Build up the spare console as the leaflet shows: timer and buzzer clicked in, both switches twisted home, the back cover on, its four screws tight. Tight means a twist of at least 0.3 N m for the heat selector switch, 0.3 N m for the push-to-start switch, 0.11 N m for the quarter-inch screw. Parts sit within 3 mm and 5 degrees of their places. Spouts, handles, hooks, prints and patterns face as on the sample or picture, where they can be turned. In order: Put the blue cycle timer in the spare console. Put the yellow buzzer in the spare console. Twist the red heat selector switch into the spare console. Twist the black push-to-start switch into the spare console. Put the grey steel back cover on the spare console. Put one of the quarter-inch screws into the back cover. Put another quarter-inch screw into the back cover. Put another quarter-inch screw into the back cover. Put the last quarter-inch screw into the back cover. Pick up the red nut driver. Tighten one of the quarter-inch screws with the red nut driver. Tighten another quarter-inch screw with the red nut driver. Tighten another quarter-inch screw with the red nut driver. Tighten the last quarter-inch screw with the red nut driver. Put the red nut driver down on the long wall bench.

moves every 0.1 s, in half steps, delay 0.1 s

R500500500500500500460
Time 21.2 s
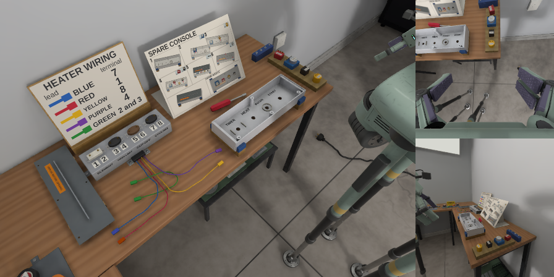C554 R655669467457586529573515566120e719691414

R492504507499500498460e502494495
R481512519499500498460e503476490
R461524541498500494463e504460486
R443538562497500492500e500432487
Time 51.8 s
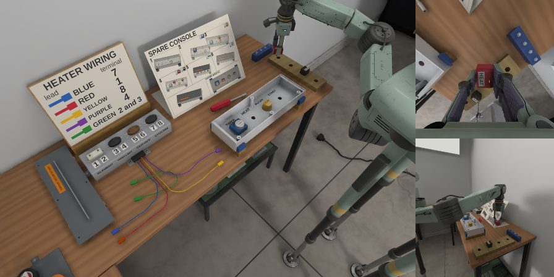C554 R574707525500600501497499600031e652665483

R463500411498426501500e502478493
R463502411498426501500e499486496
R466502412498426501500
R463500409498424501500
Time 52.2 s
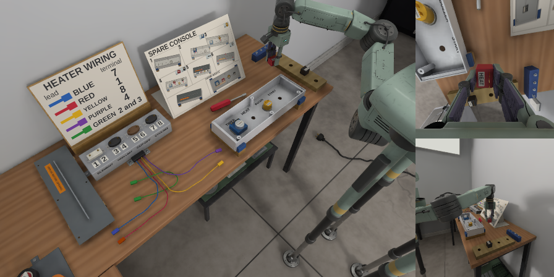C554 R566707506500600501445500583031e652663482

R463500409498426501500
R463500409498426501500
R464502413500426500500
R463500411500426500500e466482501
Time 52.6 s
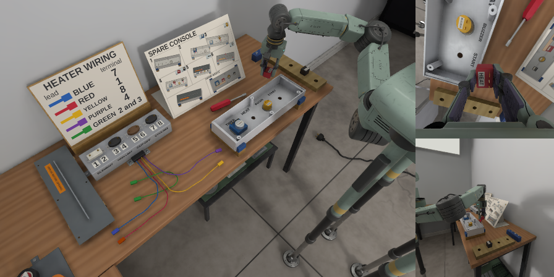C554 R559707487500600500409500542031e648664484

R463500411497426499500e462478500
R466498412497428499500e457492504
R464500413498426501500
R463504411500426500500
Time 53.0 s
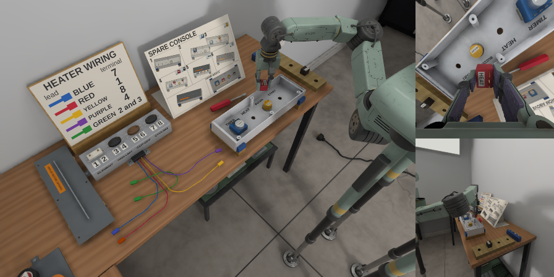C554 R551707468500600500401500488031e639662484

R463508411500426500500
R468528420498434501500
R476558441498452501500
R486568465498470501500
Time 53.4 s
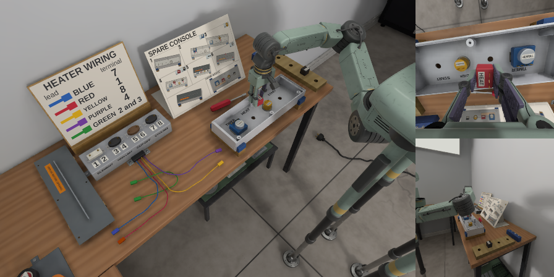C554 R544711450500600500419500441031e626665486

R493552486
R499528496
R503510501500500500500
R501502502
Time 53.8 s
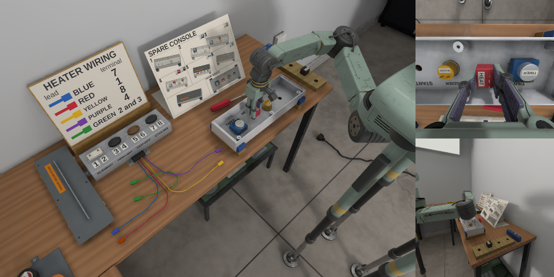C554 R543721447500600500425500434031e623671487

hold
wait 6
R500504500
R500510500
R500516500
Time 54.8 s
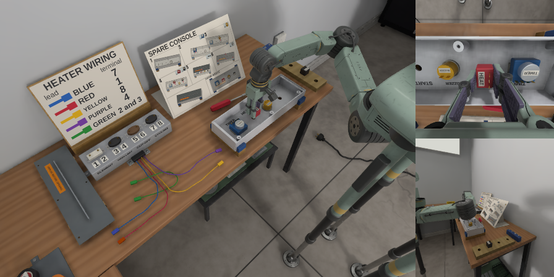C554 R542721447500600500425500434031e623671487

R500520500
R500524500
R500522500
R500518500
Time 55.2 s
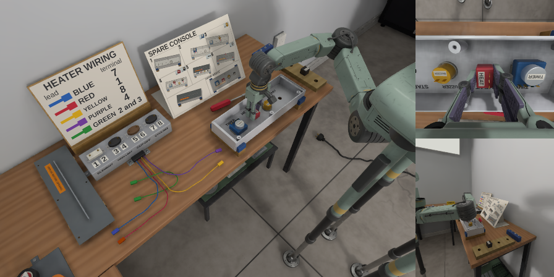C554 R542725447500600500425500434031e623674487

R500514500
R500506500500508500500
R500506500500520500500
R500506500500544500500
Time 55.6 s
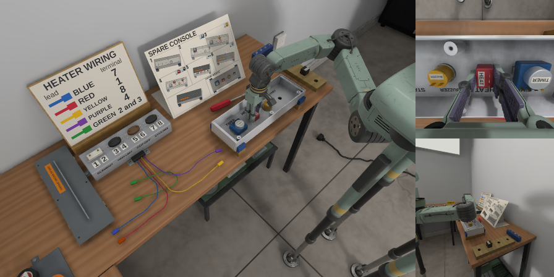C554 R543727447500600500424500436031e623674488

R500506500500570500500
R500506500500594500500
R500506500500606500500
R500506500500612500500
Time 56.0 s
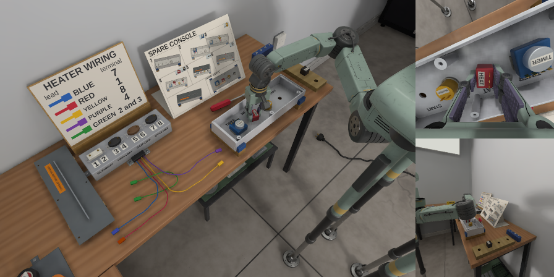C554 R542727447500600500403500477031e623671487

R500506500500610500500
R500506500500596500500
R500506500500584500500
R500506500500560500500
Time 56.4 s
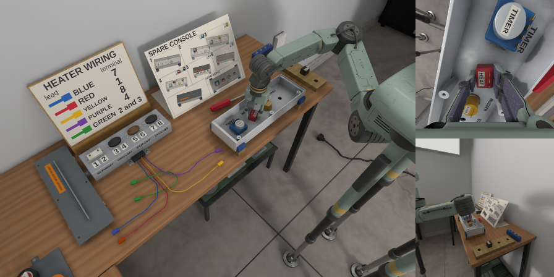C554 R542728447500600500414500551031e624665486

R500506500500540500500
R500506500500524500500
R500504500500512500500
R500502500
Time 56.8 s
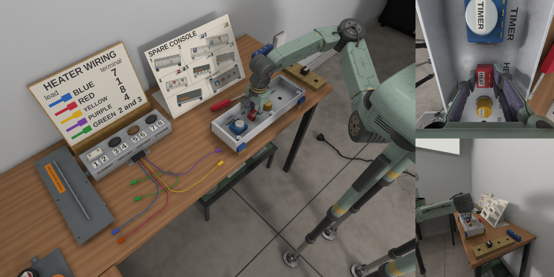C554 R542728447500600500434500575031e624662485

R500498500
R500496500
R500496500500506500500
hold
hold
hold
R500500500500502500500
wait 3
R500500500500500500518
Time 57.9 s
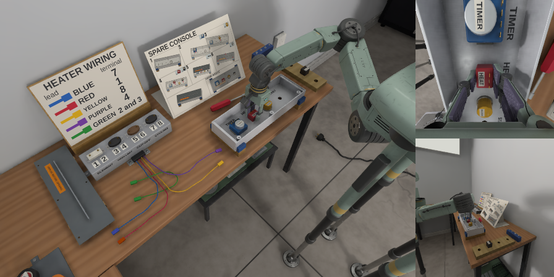C554 R542728447500600500434500575031e624662485

hold
hold
hold
hold
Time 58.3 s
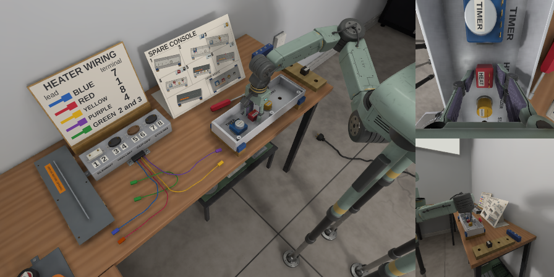C554 R542728447500600500434500575049e624662485

hold
R500492500500502500500
R500474500500504500500
R503450503
R510424511503502501500
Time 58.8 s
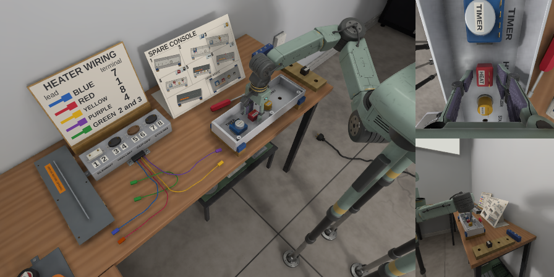C554 R542725447500600500435500576049e625661485

R524418526505500502500
R547440550511500507500
R564470569515500507500
R572488581516500509500
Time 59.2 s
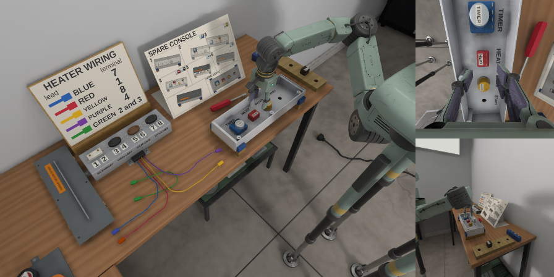C554 R548710452497600504436495576049e634655482

R575494582516500509500
R576498580516500509500
R576498580513500506500
R576500580508500504500
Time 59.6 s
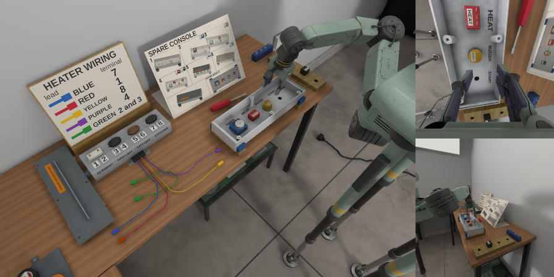C554 R563708469490598516437481575049e657658479

R574500580
R573502578
R576504580497500497500
R575504578494500494500
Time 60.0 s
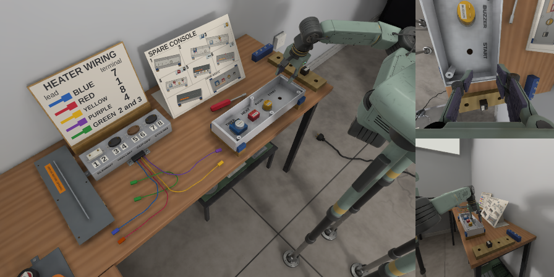C554 R579708486487597519437478574049e676665473

R575504576489500491500
R575506578485500488500
R575506578485500488500
R571506573485500488500e504482492
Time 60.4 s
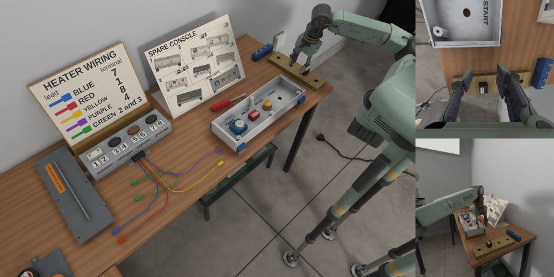C554 R596709503493599510436488576049e683669469

R564504565486500490500e496472495
R543502545491500492500e497482497
R521502525
R507500508
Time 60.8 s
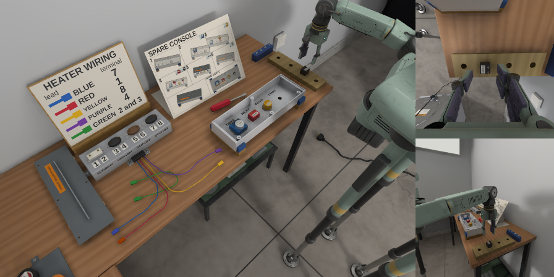C554 R609710516499600500435499576049e684666468

hold
hold
hold
hold
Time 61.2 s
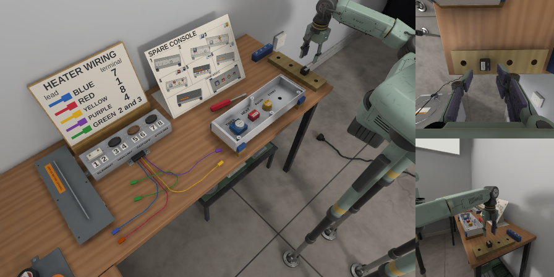C554 R610710517500600500435500576049e683666468

hold
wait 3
R501516502
R501534502500498500500
R501560504
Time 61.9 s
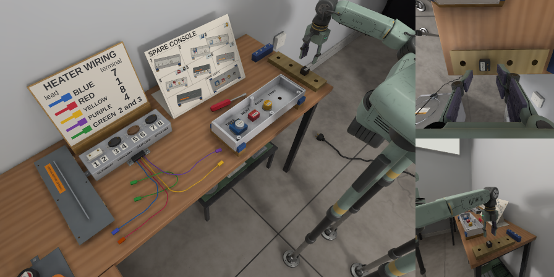C554 R610713518500600501435499576049e684667468

R501576502497498499500
R501574502
R500556500
R500532500
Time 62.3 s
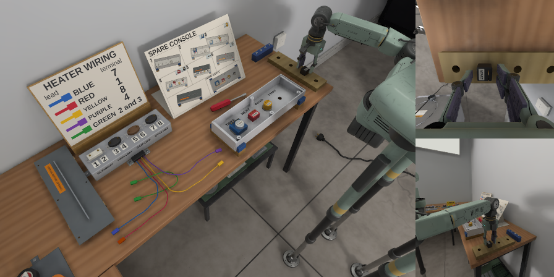C554 R610727518500600499434501575049e684673469

R500514500
hold
hold
hold
R500500500501500502472
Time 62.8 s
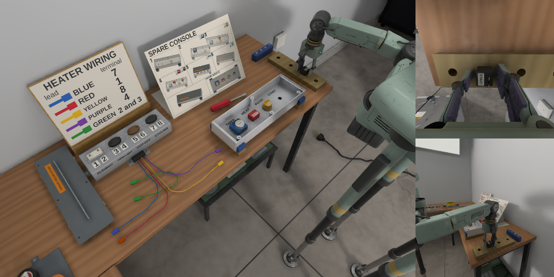C554 R610730518500600499434501575049e685676469

hold
hold
hold
hold
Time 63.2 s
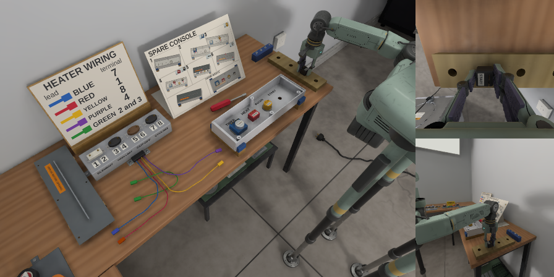C554 R610730518500600500434500575031e685676469

hold
hold
hold
R500490500
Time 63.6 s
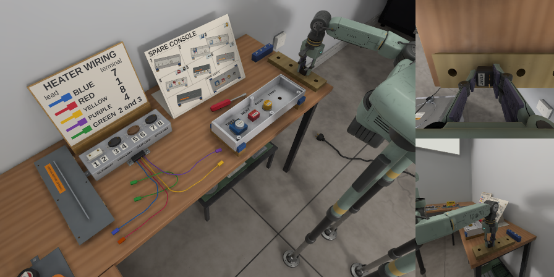C554 R610730518500600500434500575031e685676469

R500472500
R497444497500496500500
R492414490499488498500
R478406472499472498500
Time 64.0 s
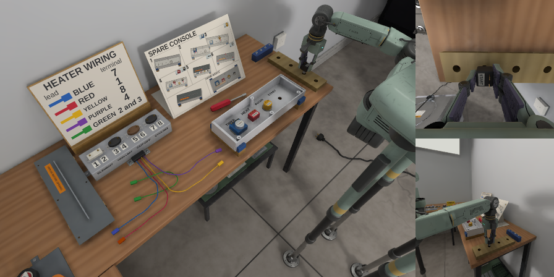C554 R609721518500600500433500574031e685673468

R460422452500450500500
R447450438500434500500e481456500
R443476431500428500500e480464503
R442492429500426500500
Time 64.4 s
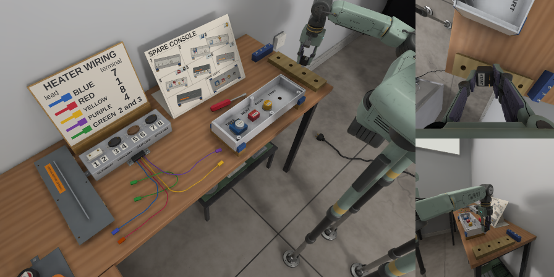C554 R601707507500600500410500543031e681664469

R442498429498426501500
R442500429498426501500
R440500430498426501500
R440504430500426500500
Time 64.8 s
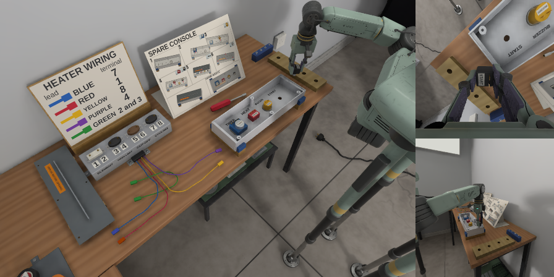C554 R588706492500600500401500489031e676663472

R442508429500426500500e452506527
R449530437498434501500e461488515
R461560454498452501500e472498512
R475570470498470501500
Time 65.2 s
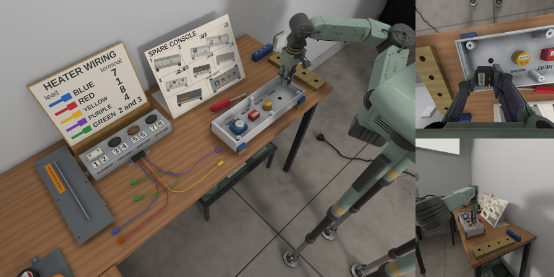C554 R576711478501600500419501442031e666664477

R489554487500486500500
R499528496
R502512499
R501502502
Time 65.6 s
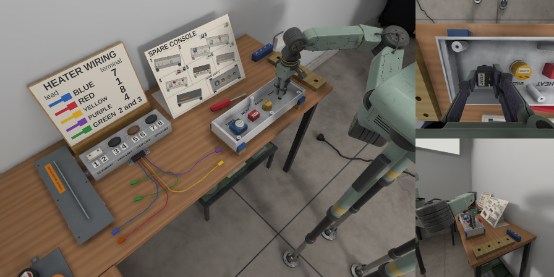C554 R574721475501600500425501434031e664667479

hold
hold
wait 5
R500504500
R500510500
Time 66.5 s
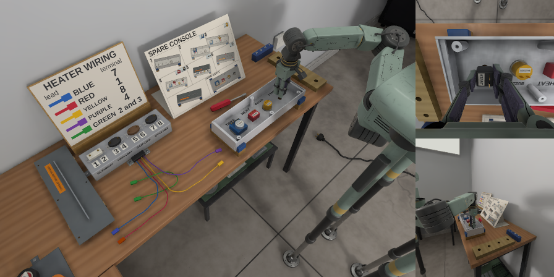C554 R574721475501600500425501434031e664667479

R502518499
R502522499
R500524500
R500522500
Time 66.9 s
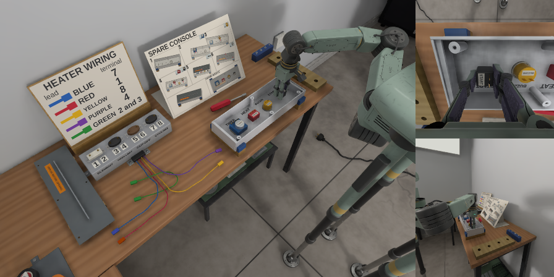C554 R574724475501600500425501434031e664669480

R500520500
R500514500
R500508500501506502500
R500508500500518500500
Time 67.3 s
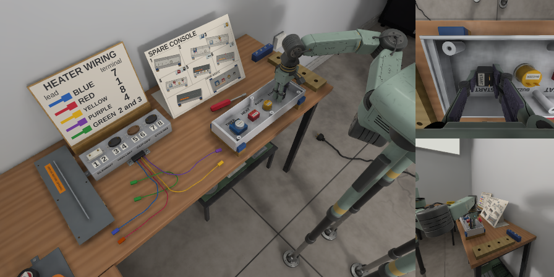C554 R574727475500600500425500434031e664671480

R500508500500544500500
R500508500500570500500
R500508500500592500500
R500508500500608500500
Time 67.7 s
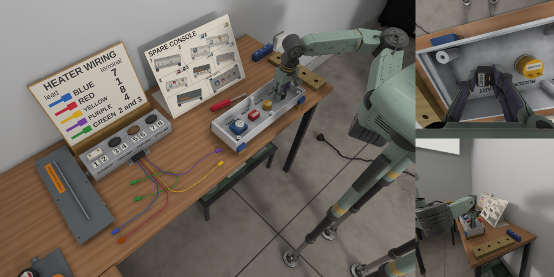C554 R574727475500600500409500459031e664668480

R500508500500614500500
R500508500500610500500
R500508500500596500500
R500508500500580500500
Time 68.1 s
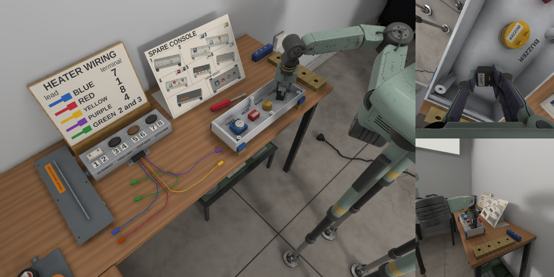C554 R574727475500600500407500536031e664662478

R500508500500560500500
R500508500500540500500
R500508500500524500500
R500506500500512500500
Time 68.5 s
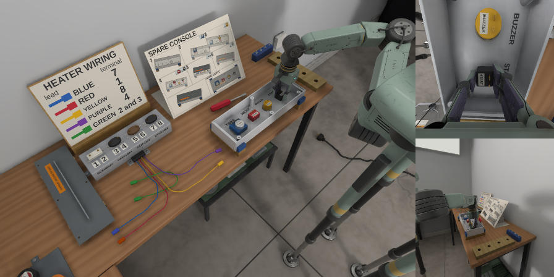C554 R574728475500600500432500573031e664658476

R500502500
R500498500e501512504
Re501512504
hold
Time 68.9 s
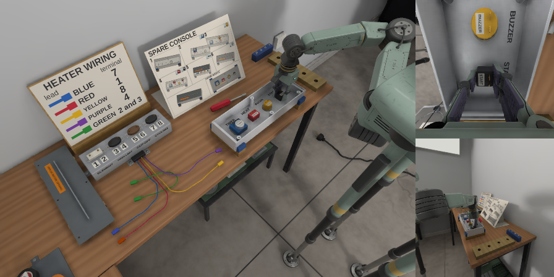C554 R574728475500600500435500576031e664659476

hold
hold
hold
R500500500500504500500
R500502500500506500500
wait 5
R500502500500506500514
hold
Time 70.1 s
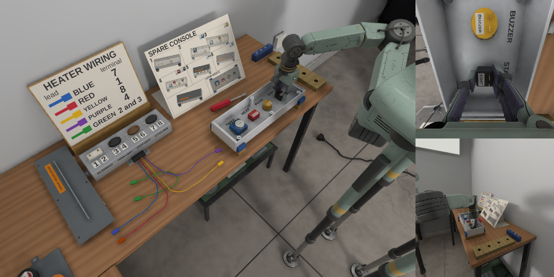C554 R574728475500600500435500576031e664659477

hold
hold
hold
hold
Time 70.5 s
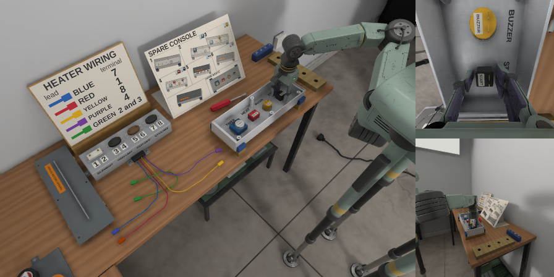C554 R574728475500600500437500577045e664659477

R500490500
R500474500
R503450497e506486492
R511422490e509504497
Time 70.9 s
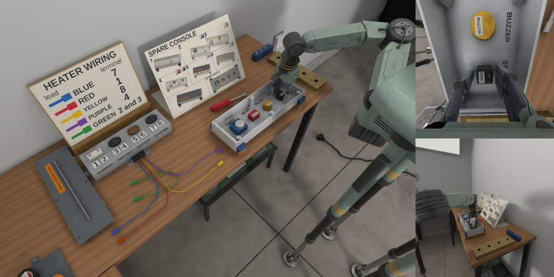C554 R574724475500600500437500577045e664658476

R524422473e522502490
R543446452500500500500e539494478
R547472446
R537490460
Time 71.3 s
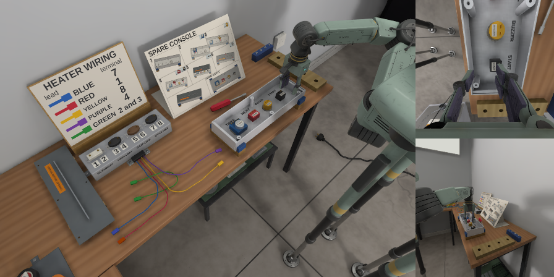C554 R581710468500600500437499577045e670657473

R518498479500500500500
R508502491
hold
hold
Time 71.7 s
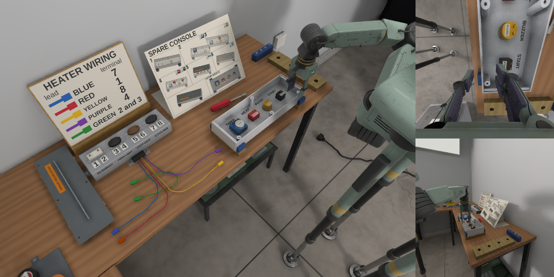C554 R584710463499600501437499577045e675657470

hold
B500501500
B501504500
B501508500
B502512500
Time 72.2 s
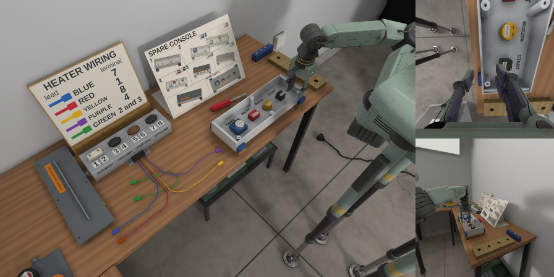C554 R584710463499600501437499577045e674657470

B502516500
B503521500
B503524500
B504528500
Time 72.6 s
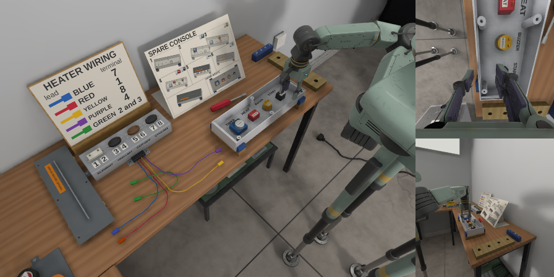C554 R577710460499600501437499577045e668657468

B504531500
B505534500
B505538500
B506540499
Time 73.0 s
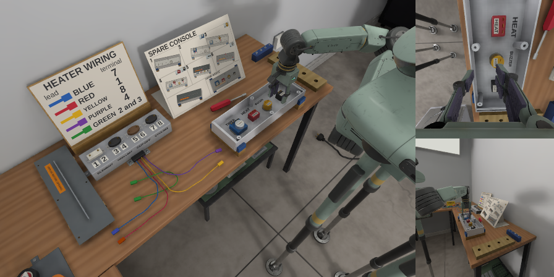C554 R564710455499600501437499577045e656657463

B506541499
B506543500
B506543500
B506545500
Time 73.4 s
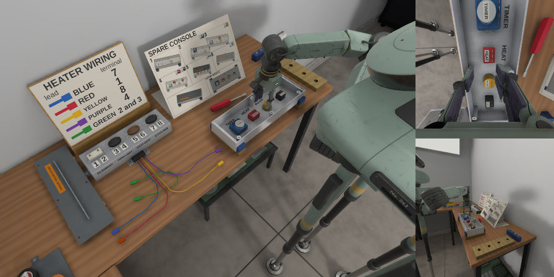C554 R548710448499600501437499578045e640657456

B506545500
B506544500
B507544500
B507543500
